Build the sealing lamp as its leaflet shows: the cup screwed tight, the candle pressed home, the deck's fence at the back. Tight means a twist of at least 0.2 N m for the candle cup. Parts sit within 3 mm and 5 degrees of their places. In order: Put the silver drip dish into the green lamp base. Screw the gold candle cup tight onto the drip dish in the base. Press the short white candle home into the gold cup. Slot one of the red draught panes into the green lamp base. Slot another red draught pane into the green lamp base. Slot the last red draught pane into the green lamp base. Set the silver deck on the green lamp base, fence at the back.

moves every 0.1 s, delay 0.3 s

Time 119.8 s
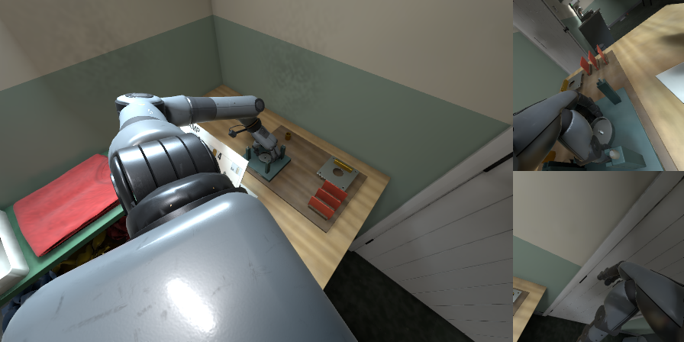C555 R615531304500600499586500552096t517487622i529606623m506607625r482607621e599513207 L506660385500600502411499545051t517487624i527420625m506419625r486457556e434570340 E559555

Li501492500m500493500r500501505
Li501493500m500494500r500502506
Lt500501500m500496500r500502506
Li500501500r500501505
hold
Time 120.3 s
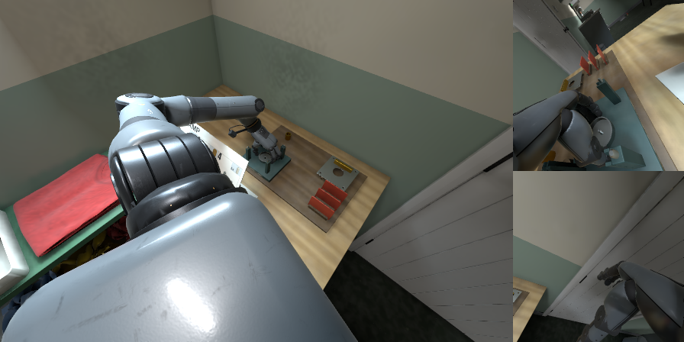C555 R615531304500600499586500552096t517487622i529606623m506607625r482607621e599513207 L506660385500600502411499545064t517493624i527413625m506413625r487458560e434570340 E559555

Li500502500r500500502
Lm500499500
Li500501500
hold
Lm500501500
L500498500
L500486500
L500473500m500502500
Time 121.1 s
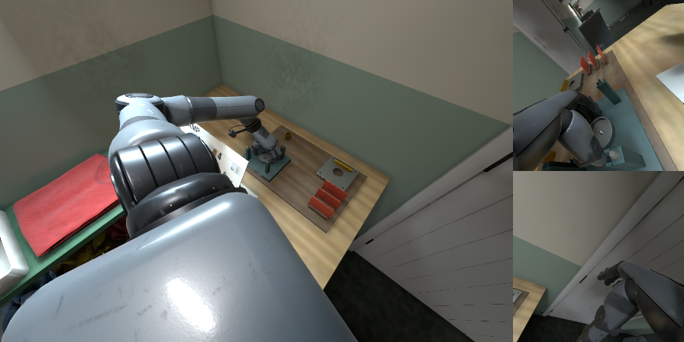C555 R615531304500600499586500552096t517487622i529606623m506607625r482607621e599513207 L506660385500600502411499545065t517493624i527413625m506411624r487460566e434570340 E559555

L501464500
L502461501500498500500
L507466505500492500500m500501500e496476503
L512475512499486500500t500498500i500503500m500503500e500480504
L517487520499478500500t500492500i499509500m500508500
